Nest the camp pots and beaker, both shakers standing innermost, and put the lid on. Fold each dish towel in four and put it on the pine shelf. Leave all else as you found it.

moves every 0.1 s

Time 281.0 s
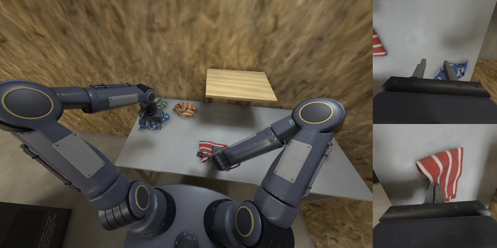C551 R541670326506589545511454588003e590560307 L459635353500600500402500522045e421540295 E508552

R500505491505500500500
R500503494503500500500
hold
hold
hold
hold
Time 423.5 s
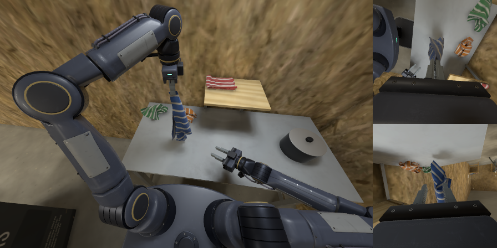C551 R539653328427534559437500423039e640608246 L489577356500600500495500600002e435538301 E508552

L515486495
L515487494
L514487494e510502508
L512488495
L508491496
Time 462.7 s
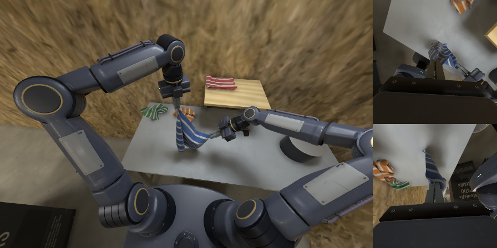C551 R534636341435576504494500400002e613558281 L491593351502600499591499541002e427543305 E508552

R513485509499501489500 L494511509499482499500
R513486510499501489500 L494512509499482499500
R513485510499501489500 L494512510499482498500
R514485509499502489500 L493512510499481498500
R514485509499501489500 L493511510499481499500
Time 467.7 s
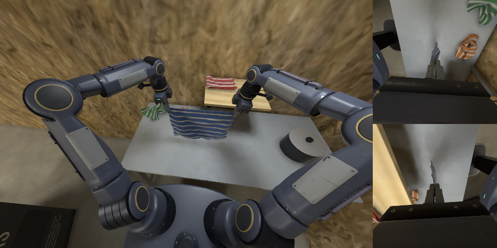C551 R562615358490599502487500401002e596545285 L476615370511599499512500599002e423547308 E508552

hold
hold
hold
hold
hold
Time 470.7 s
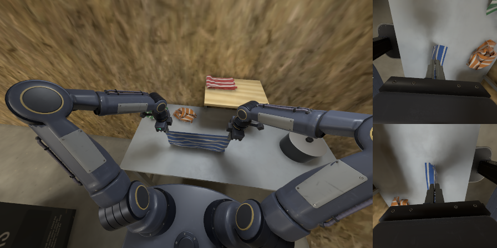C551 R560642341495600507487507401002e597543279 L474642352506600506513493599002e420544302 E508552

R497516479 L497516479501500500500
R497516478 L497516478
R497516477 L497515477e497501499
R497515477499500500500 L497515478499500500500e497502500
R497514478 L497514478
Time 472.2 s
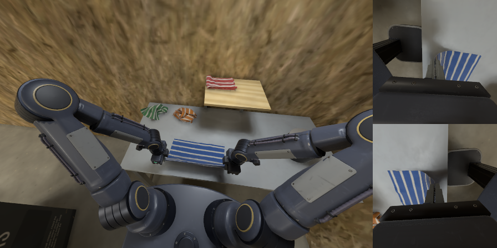C551 R556666309495600503488503401002e596543282 L469666320506600502513497599002e421545305 E508552

R497514479e496505512 L497513479499500501500
R497512481499500500500e496505512 L497512481499500501500
R499509485e496503510 L498509485
R499506490499500500500 L498506489499500500500
R500503494
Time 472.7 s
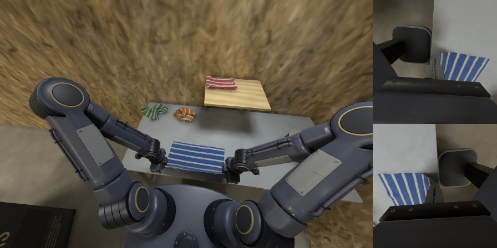C551 R555672299494600501488500401002e594545288 L468673310505600500513500599002e424548310 E508552

hold
R500499499 L500500499
hold
hold
hold
hold
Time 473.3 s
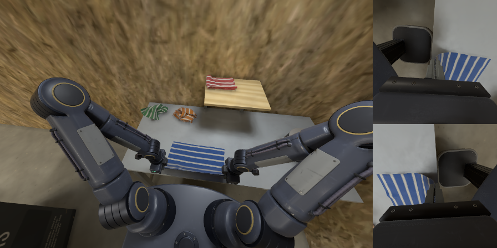C551 R555673299495600501488500401002e594545288 L468673310505600499513500599002e424548310 E508552

R501499502 L500499502
R502498505500501500500 L502497507
R504495511 L504495516500501499500
R506493516500502501500 L506493523
R507492520 L507492528500501498500
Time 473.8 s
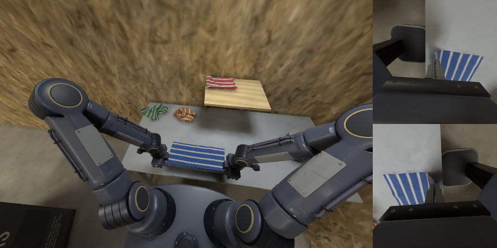C551 R556671305494600500486500401002e595545286 L470671318506600499514500599002e423548309 E508552

R507492522500502501500 L508491530500501498500
R507492523 L508492532499501499500
R507494524499502501500 L508493531498501499500
R506497523498501501500 L507497528497501500500e494516513
R505500522497501501500 L505500525495501500500e495519516
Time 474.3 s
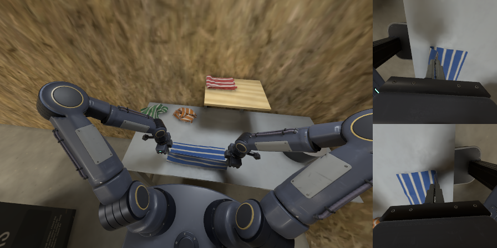C551 R560668317492600498484497401002e599547285 L474668333508600495516504599002e420552313 E508552

R505503522496501500500 L503503523493500501500
R504505522495500500500 L503504523493500501500
R504506523494500501500 L504506523493500502500
R505507522494500501500 L504507522493500502500
R505509519495500501500 L503509519492500502500
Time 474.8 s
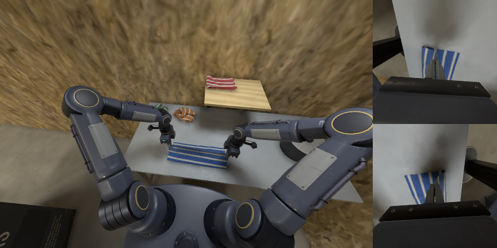C551 R562671329491599488484487402002e602556293 L476671345506598481516517597002e421563322 E508552

R503511517495500501500 L502512517492500501500
R503513517495500501500 L502514517493500501500
R503515517494500501500 L502515517493500502500
R503516516495500500500 L503515516493500502500
R503515514495500500500 L503515515493500501500
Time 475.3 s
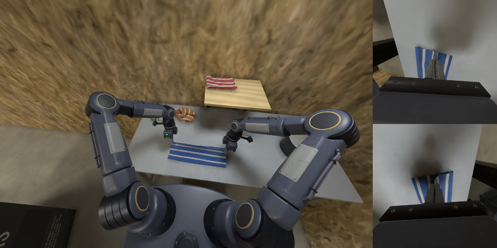C551 R563679337489597479484478404002e603567302 L477678354504595468516531594002e425575332 E508552

R503514512496500500500 L501514512494500501500
R502514510496500501500 L501515510495500501500
R502515508497500501500 L501515509496500501500
R502514507497500500500 L501514508496500501500
R502513506498500500500 L501512507497500501500
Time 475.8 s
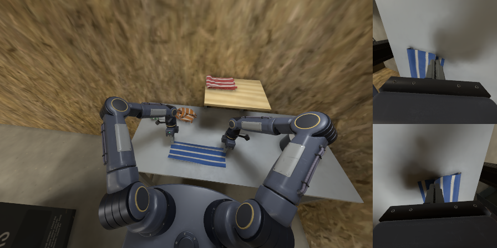C551 R564686342488595473484471406002e603576309 L478686359502591460515540591002e430586338 E508552

R501512506498500500500 L501512506497500501500
R501509504 L500509504498500501500
R500505502499500500500 L500506502
R500501501 L499502500499500500500
hold
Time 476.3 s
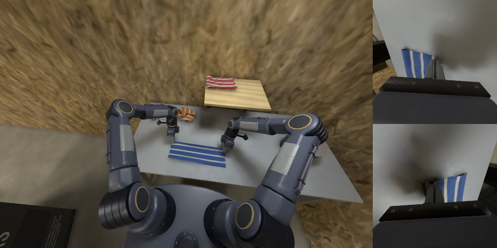C551 R564690344488595471484469406002e602581312 L478690361502590457515542589002e432591340 E508552

hold
L500499499
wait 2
R501499499500500500510 L500499500500500500510
R501499500500500500507 L500499501500500500508
R501499501500500500513 L500499501500500500514
R500499502 L500499501
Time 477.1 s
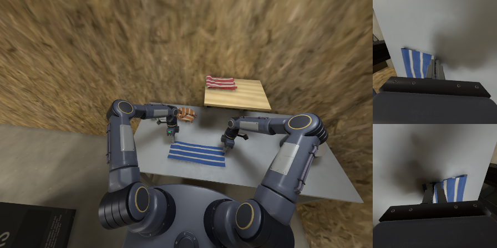C551 R565689345488595471484469406011e602581312 L478690361502590457515543589007e433592340 E508552

R499499502500500500509 L501498502500500500513
R500497503 L501496503
R501495504500500500503 L501495503501500500510
R501492506 L500492503
R500490505 L500490503500500500500
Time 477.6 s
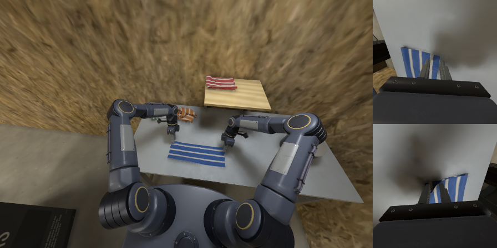C551 R565688347488595471484469406023e601581312 L479688363502590457515542590023e433591340 E508552

R500486505 L501485504
R501482504 L501481503e500494499
R503479502e504492494 L502479501501499501500e498491497
R507477499501500501504 L505480499502497501503
R515480492503500501500 L512484495504493502500
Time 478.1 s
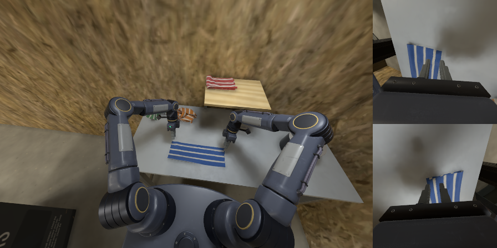C551 R566680349488595471484469406023e603577309 L479680364502591458514542590023e433587339 E508552

R522481486506500502509 L519488491505489502505
R529482481508500503500 L523492488507487503500
R534483478509500503504 L525494487508485503505
R535483477509500503500 L526495487508485504500
R535483476509499503504 L526495487508484504500
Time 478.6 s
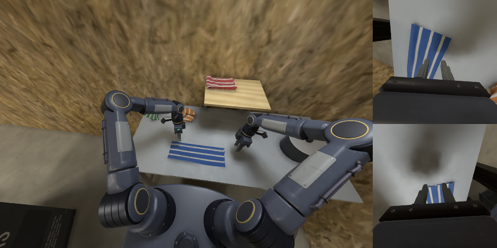C551 R581670340483597484486482403036e612565291 L491675360505595470489530595031e436577336 E508552

R535483477509499503500 L526495487508484503500
R535484477509500503504 L525495487509484503504
R533484478508500503500 L525494487509485504500
R529485480507499502500 L524494487508485504503
R522489485506500501500 L525494488508484503500
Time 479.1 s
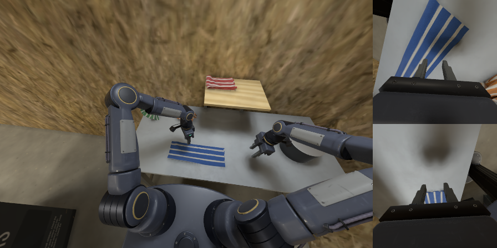C551 R598662330479598499487496401044e617556269 L505673354504599486462514591038e447566333 E508552

R513493490504500501500 L524495488508484503500
R506496495 L525495487508484504500e531487491
L526496487507484504500
L530499487505484503500
L531501487503484502503
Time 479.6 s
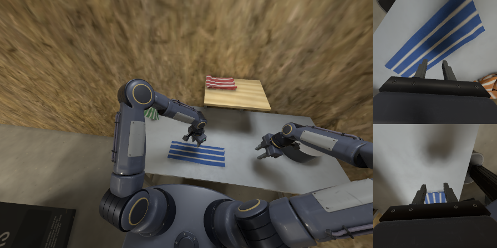C551 R602660327478597502487500401044e617554264 L518671348500600499437501578038e463560329 E508552

L534504487502483501500
L535505488501483500500
L536506488501483500500
L535505488501483500500
L535505488501483500500
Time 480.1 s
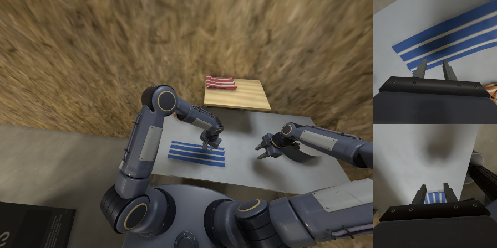C551 R602660327478597502487499401044e617554264 L537674342498600501417498555041e482562326 E508552

L535505488500483500500
L535505487500483501500
L536505488501483501500e532515491
L533505489501484500500
L530505489501485500500
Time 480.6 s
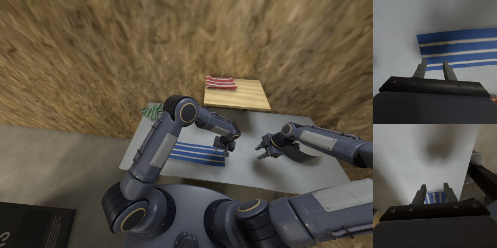C551 R602660327478597502487499401044e616554265 L555677336496600501404496528041e498568321 E508552

L522504491500489500500
L515502494500493500500
L506500498
hold
hold
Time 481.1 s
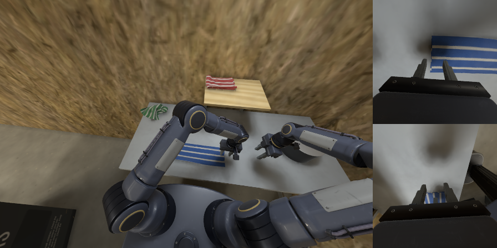C551 R602660327478597502487499401044e616554265 L562678334496600501401496516041e504572319 E508552

L499499499
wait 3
L498500500
L498502500
L498504500
L499505500
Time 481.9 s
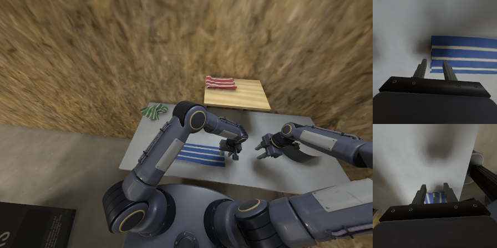C551 R602660327478597502487499401044e616554265 L562679334496600501401496517041e504572319 E508552

L499505500
L498505500
L498505500
L498506500
L499506500
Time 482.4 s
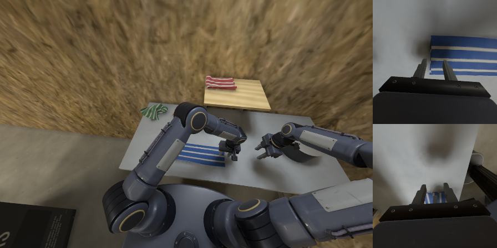C551 R602660327478597502487499401044e616554265 L561682335496600500401496517041e505574319 E508552

L499506500
L499505500501499499500
L499505500
L499505500
L499505500
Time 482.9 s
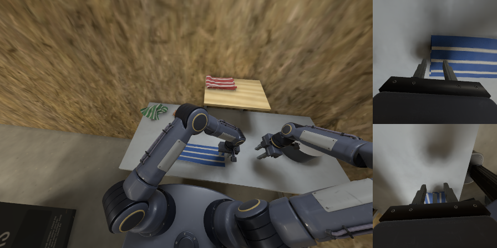C551 R602660327478597502487499401044e616554265 L562685335497600501401496516041e506575320 E508552

L498505500
L498505500
L499505499
L499505499
L499505500
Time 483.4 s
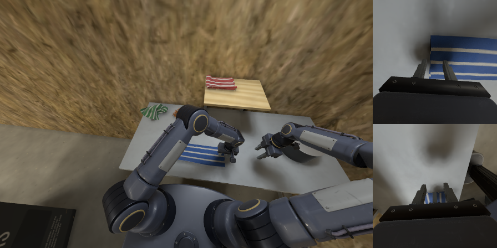C551 R602660327478597502487499401044e616554265 L561689335497600501401496516041e506577320 E508552

L499505500
L499505499
L499506499
L499506499
L499505499
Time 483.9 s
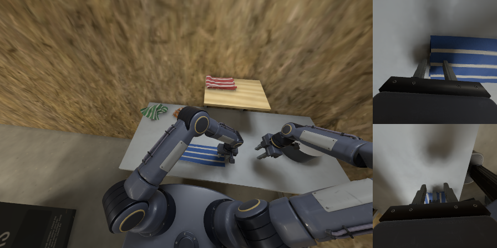C551 R602660327478597502487499401044e616554265 L561691335497600501401496516041e507580320 E508552

L499504499
L499503499
L499499499
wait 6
L499500500
L499501500499501500492
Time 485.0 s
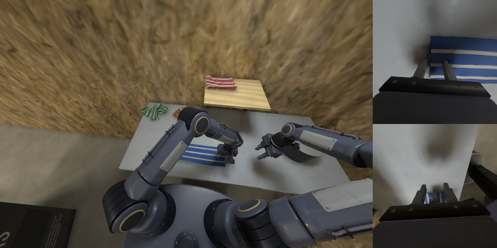C551 R602660327478597502487499401044e616554265 L561692335497600501401496516041e508580320 E508552

L499502499
hold
hold
hold
hold
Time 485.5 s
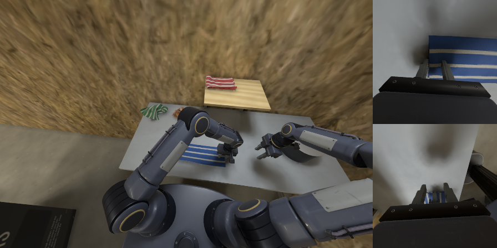C551 R602660327478597502487499401044e616554265 L561692335496600500401496517033e508581321 E508552

L499502499500500499494
L498502499
L497502500500500500490
L495502500500500500490
L495502500500500500496
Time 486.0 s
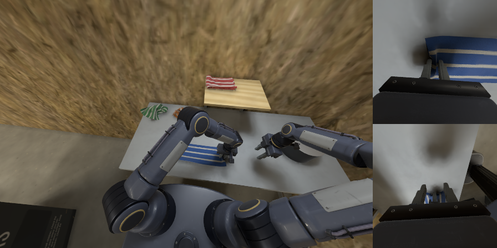C551 R602660327478597502487499401044e617554265 L561692336496600501401496516017e507580321 E508552

L494502500
L494502500500500500494
L494502500
L494502500500500501495
L494502500500500501495
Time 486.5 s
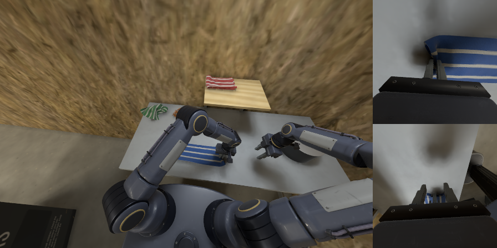C551 R602660327478597502487499401044e616554265 L559692336496600501401496516008e506579321 E508552

L494501500
L495502500
L496502499
hold
hold
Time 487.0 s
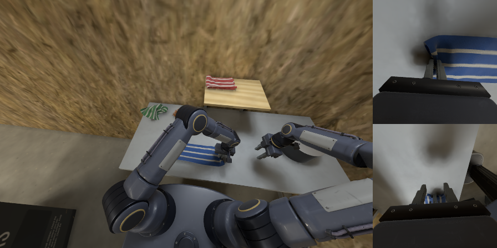C551 R602660327478597502487499401044e616554265 L558692336495600501401495516007e506579321 E508552

hold
L497499500
L495495500
L493488500500500499500
L492481500500500497500
L490476501500500497500
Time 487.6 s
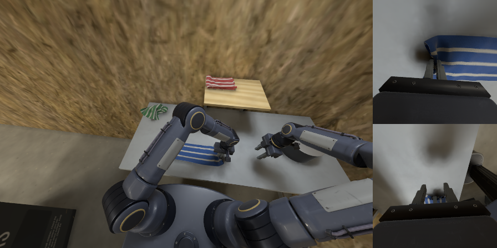C551 R602660327478597502487499401044e616554265 L555688336497600500401497516007e503575322 E508552

L487474502499500497500
L482474502499500497500
L478475502499500497500
L475475503500500497500
L474476503500500497500
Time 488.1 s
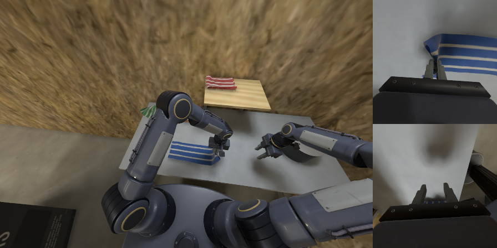C551 R602660327478597502487499401044e616554265 L546676338502600500401503516007e490563322 E508552

L473478504499500496500
L472479504499500496500
L470481504499500495500
L469484503499500494500
L468487504498500493500
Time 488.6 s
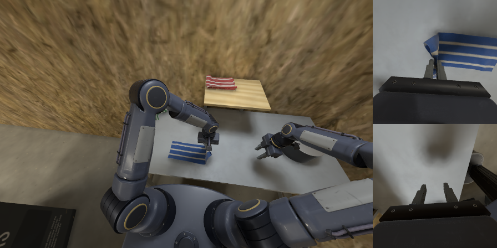C551 R602660327478597502487499401044e617554265 L532666340511599499402511516007e472553322 E508552

L467489505498500492500e454494503
L467491505498500492500e453497503
L467493504499500491500
L467498504499500491500
L467504504498500490500
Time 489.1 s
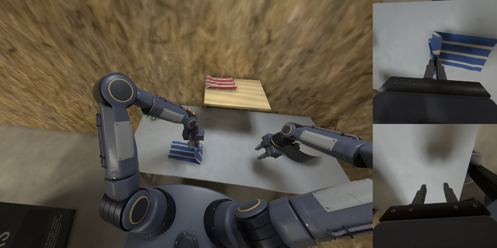C551 R602660327478597502487499401044e617554265 L516662342526597496405526516007e449551322 E508552

L467508505498500489500
L467510505498500489500
L468512504498500489500
L470513503498500489500
L472515503498500490500
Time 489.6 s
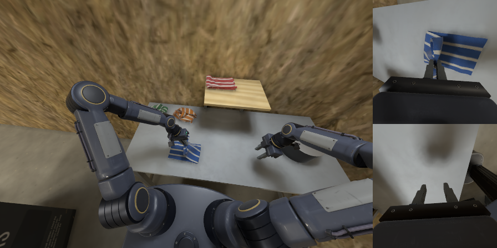C551 R602660327478597502487499401044e617554265 L500668345544590493412544515007e425560323 E508552

L476516503498500491500
L477519503498500492500
L479519503499500492500
L480519502499500492500
L481518502499500493500
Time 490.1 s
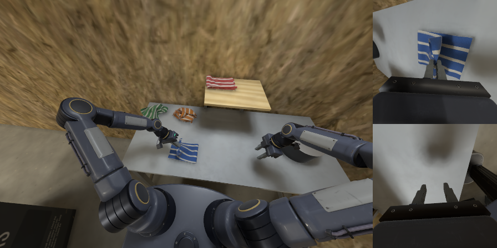C551 R602660327478597502487499401044e617554264 L489677346556582490419557514007e407575321 E508552

L484516502499500495500
L488514502499500496500
L491512501
L492511500500499498500
L492510500
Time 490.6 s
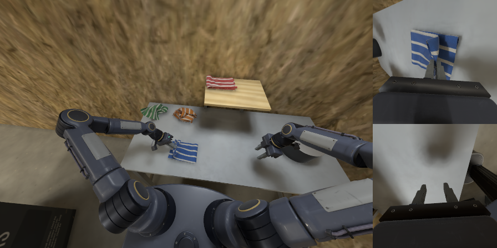C551 R602660327478597502487499401044e617554264 L483684347562578489423563513005e399586320 E508552

L493509500500500498500
L495506500
L497504500
hold
L499500499
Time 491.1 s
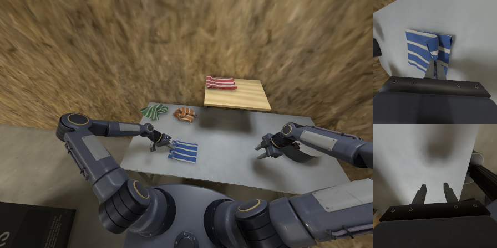C551 R602660327478597502487499401044e617554265 L481687348563577489424564513005e397590319 E508552

hold
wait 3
L499499499500500500510
L498499499500500500504
L498499500500500500510
L497499500e497504498
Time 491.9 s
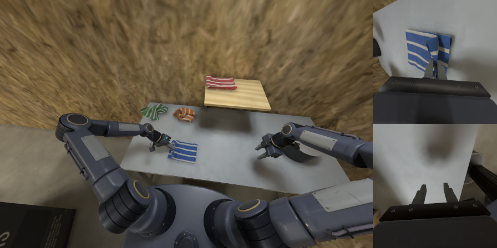C551 R602660327478597502487499401044e617554265 L480687348563577489424564513014e397589319 E508552

L496499500500500500510
R499499499 L493500500
L491499501
R496500499 L490499501
R493500499501500500500 L489498501500500500504
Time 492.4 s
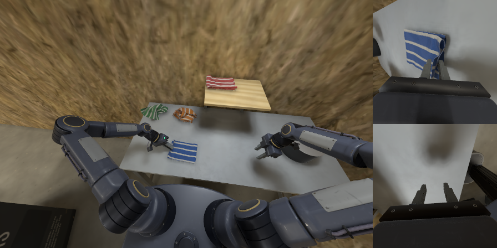C551 R601660327478597502487500401044e617554265 L476687348563577489424564513022e395590316 E508552

R486501499 L488497501
R480502500 L488494501
R474503501500501499500 L488489502
R471503501500501498500 L487484502500500500504
R470502500 L488480501501501500500
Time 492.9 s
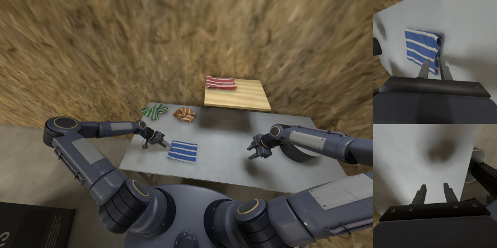C551 R590662328480598503486500401044e615552268 L470682350563577489424564513026e392587312 E508552

R471502500501501499503 L489481499502503501503
R472503500 L493485497504506502500
R472503501 L496490495507510503504
R471503501500500499500 L499494494509512504500
R471503501 L500495493510514505503
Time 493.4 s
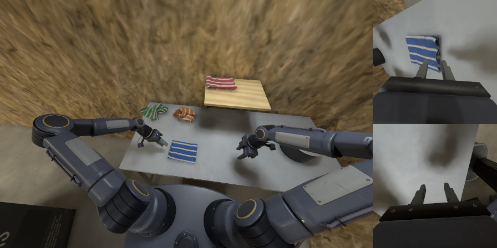C551 R575663328481598504486501401047e611551274 L467676348557581489424558530036e392580309 E508552

R471503500501501499500 L501496492509514505500
R471503500501501499500 L501496492510514505504
R471503500 L501496492510514505500
R471503501500501499500 L501496493510514505503
R472503501500501499500 L501496493509514505500
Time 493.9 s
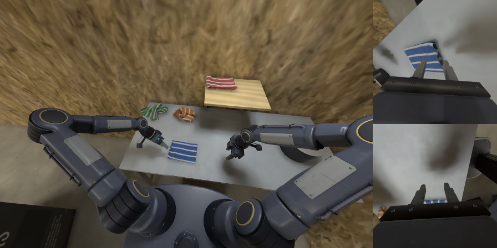C551 R560665329483598505484502401047e604550283 L468674345547588490431543558043e396573309 E508552

R471503501 L500495493510514505503e505490498
R472503501501501499500 L501495493510514505500
R471503500 L501496493510515505500
R471503500501500499500e483502519 L503498493509515505500
R472503500500500499500 L505500493508516505500
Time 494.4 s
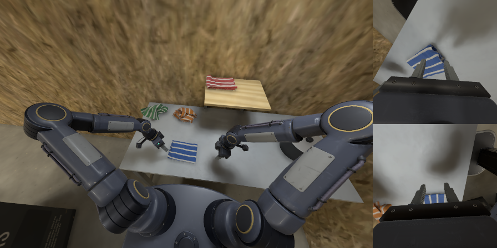C551 R545667330484599506483503401047e596550293 L469673342537593495446526580046e400568308 E508552

R474504500 L506501494507516505500
R476505500500500499500 L507502494506516505500
R477506499501500499500 L508503494506516505500
R478506499 L508503493506516505500
R478506499 L509503493506516504500
